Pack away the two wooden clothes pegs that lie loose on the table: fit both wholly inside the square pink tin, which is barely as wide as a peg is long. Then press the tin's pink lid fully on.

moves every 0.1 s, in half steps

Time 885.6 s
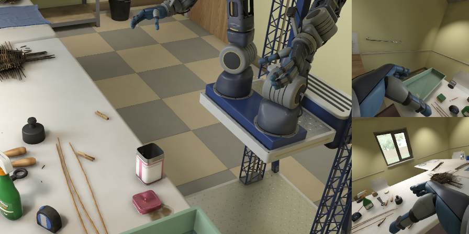C533 R485668652473542413404498529081t513490603i518589604m503590605r489590602e565597645 L571632502413548487485500599080t513510603i518411604m503411605r489410602e641608608

R503498501 L503498501
Lm500501500
Li498500500m500516499r500509501
Li496500500m500537488r500536496
Li496500500m501547468r502554473
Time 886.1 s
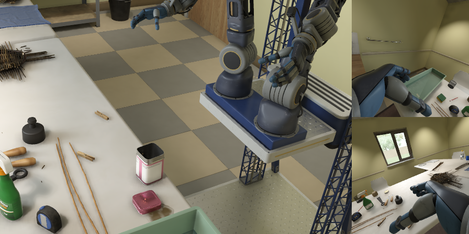C533 R486668652473542413404498529081t513490603i518589604m503590605r489590602e565597645 L571632502413548487485500599073t513510603i515411604m503437600r489433602e641608608

Li497500500m502536463r502545457
Lm502517472r502522461
hold
Lm500502494
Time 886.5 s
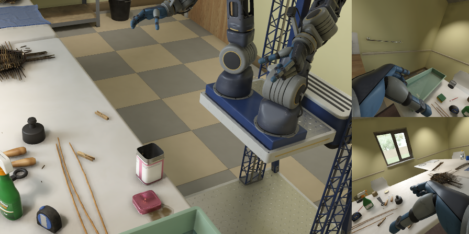C533 R486668652473542413404498529081t513490603i518589604m503590605r489590602e565597645 L571632502413548487485500599060t513510603i513411604m505463566r491467559e641608608

Lt500499500i500501500m500500496r500499496
L495500504t500489501i500511501
L482498510500502500500t500486501i500514501
L464498518499506498500t500485501i500515501
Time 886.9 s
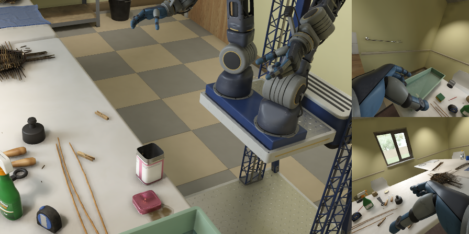C533 R486668652473542413404498529081t513490603i518589604m503590605r489590602e565597645 L568632503413548488487500599044t513500604i513423605m505463563r491466556e640607609

L446500527499510498500t500488500i500513500e499496494
L430502539499512498500t500487500i500513500e499496492
L418504546498512496500t500494500i500505500r500500499e488492492
L413508550498514496500t501481497i501517497m500500498r500500498e481490491
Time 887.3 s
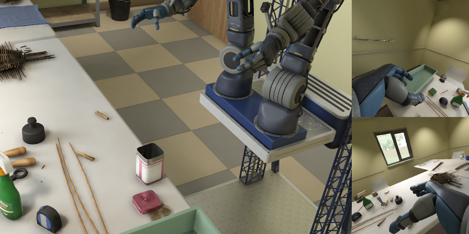C533 R486668652473542413404498529081t513490603i518589604m503590605r489590602e565596645 L551633512414550495495501600025t513487605i513435605m505463563r491466556e638606607

L413512550498514496500t500498500i500502500m500501500r500501500e477488488
L414518552498514496500t500499500e477488486
L414524554499514498500i499494501m500500501r500500501
L418528557501514497500
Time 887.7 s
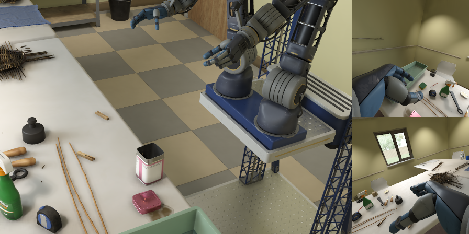C533 R486668652473542413404498529081t513490603i518589604m503590605r489590602e566597645 L531638524415553504506502600020t513484604i513438605m505464563r491466556e633603604

L420530558500514496500
L422534557498512496500
L424538557499512498500
L427540558499514498500
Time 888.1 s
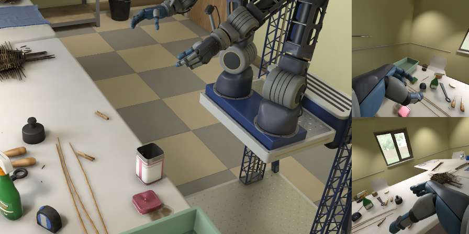C533 R485668652473542413404498529081t513490603i518589604m503590605r489590602e566597645 L516645536417555511515502599021t513484604i513437605m505463563r491466556e624600600

L429542559498514496500
L432546560498512496500
L435550561499512498500
L435554563499512498500
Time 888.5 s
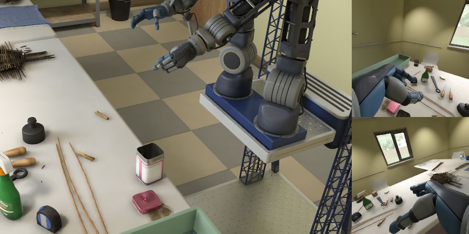C533 R485668652473542413404498529081t513490603i518589604m503590605r489590602e566597645 L498658551420557519525503597021t513484604i513437605m505463563r491466556e612597595

L438556564498512496500e439490439
L444554561498512496500
L451550558499512498500
L455550556499512498500e423514357
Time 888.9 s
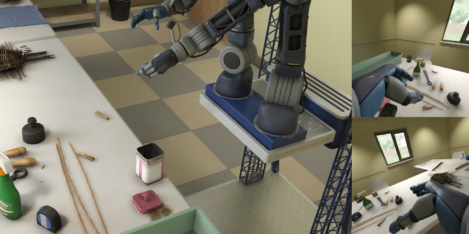C533 R485668652473542413404498529081t513490603i518589604m503590605r489590602e566597645 L486670564423559525533503594021t513484604i513437605m505463563r491466556e598596573

L454560561501512497500
L454568565498512496500
L457570562498512496500
L460572563499512498500
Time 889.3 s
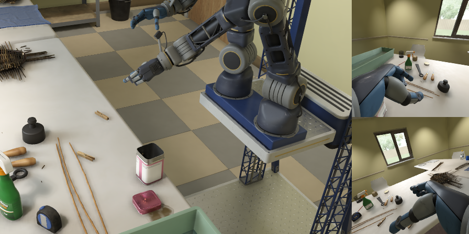C533 R485668652473542413404498529081t513490603i518589604m503590605r489590602e565597645 L477683577428561531541502591021t513484604i513437605m505463563r491466556e575605552

L462572564499512498500
L467574564499512498500
L470574561499510498500e409570496
L471576560501510497500
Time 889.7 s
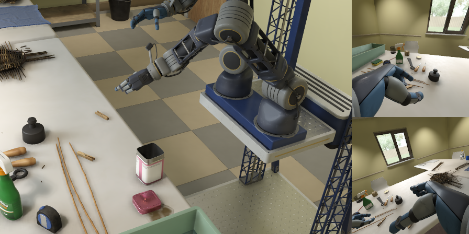C533 R485668652473542413404498529081t513490603i518589604m503590605r489590602e566597645 L468703592432563537549502587021t513484604i513437605m505463563r491466556e553620549

L474578561501512497500
L479580561498512496500
L483582562498510496500
L485582561499510498500e439576526
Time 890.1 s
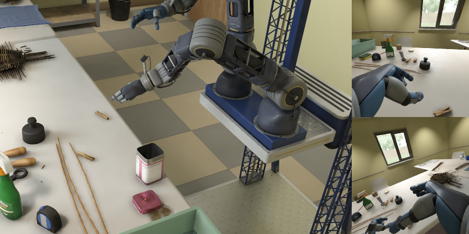C533 R485668652473542413404498529081t513490603i518589604m503590605r489590602e566597645 L463721607437565542557501582021t513484604i513437605m505463563r491466556e537636554

L488582558499512498500e445580524
L491580554499510498500
L495572550499508498500
L498560540501508497500
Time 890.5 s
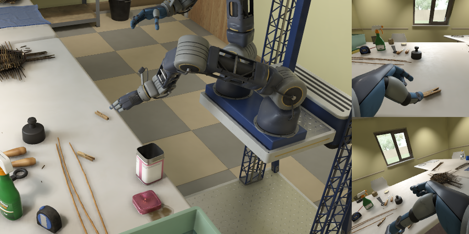C533 R485668652473542413404498529081t513490603i518589604m503590605r489590602e566597645 L461737617441566546562501578021t513484604i513437605m505463563r491466556e526652561

R502498499 L498542527501506497500
L501524517500504500500
L501508508
hold
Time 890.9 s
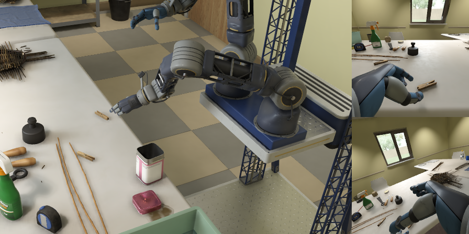C533 R485668652473542413404498529081t513490603i518589604m503590605r489590602e566597645 L460744621443567548565500576021t513484604i513437605m505463563r491466556e524658564

L502498499
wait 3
L504496500
hold
hold
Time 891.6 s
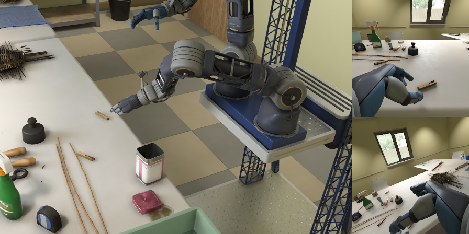C533 R485668652473542413404498529081t513490603i518589604m503590605r489590602e566597645 L461744621443567548565500576021t513484604i513437605m505463563r491466556e524657563

L494502501
L486508502
L474516505
L464522507
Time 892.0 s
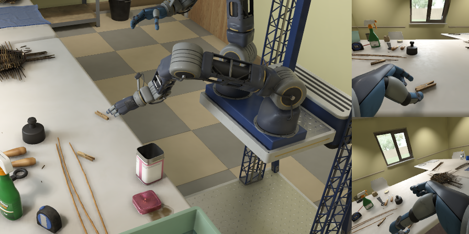C533 R485668652473542413404498529081t513490603i518589604m503590605r489590602e566597645 L457746622443567548565500576021t513484604i513437605m505463563r491466556e523660565

L464526507
L469524504
L482522503
L492518501
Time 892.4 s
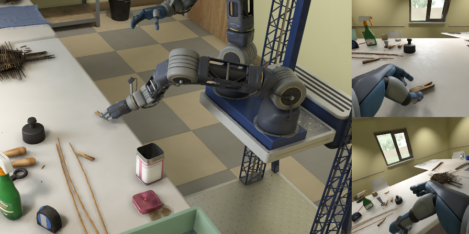C533 R485668652473542413404498529081t513490603i518589604m503590605r489590602e566597645 L450752623443567548565500576021t513484604i513437605m505463563r491466556e521666567

L498516501
L500512500e497518497
L502508499
L502506499
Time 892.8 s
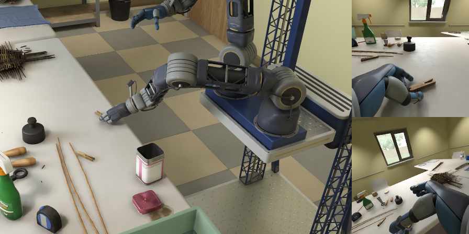C533 R485668652473542413404498529081t513490603i518589604m503590605r489590602e566597645 L450755623443567548565500576021t513484604i513437605m505463563r491466556e520670567

hold
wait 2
L502500499
L502504499
L502506499
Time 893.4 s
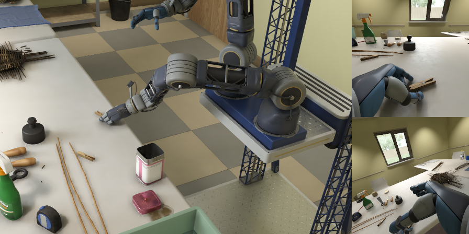C533 R485668652473542413404498529081t513490603i518589604m503590605r489590602e565597645 L450756623443567548565500576021t513484604i513437605m505463563r491466556e520671567

L503510501
L502498499t499500500
L503496501
hold
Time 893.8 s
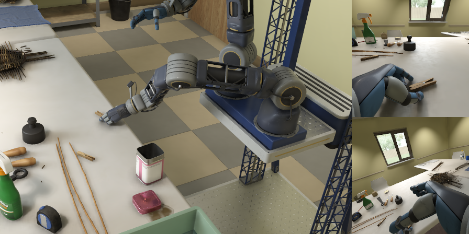C533 R485668652473542413404498529081t513490603i518589604m503590605r489590602e565597645 L450756623443567548565500576021t513484604i513437605m505463563r491466556e520670567

hold
Lt499500500
hold
Lt499495500i500504500
hold
Li500504500
Lt500496500i500504500
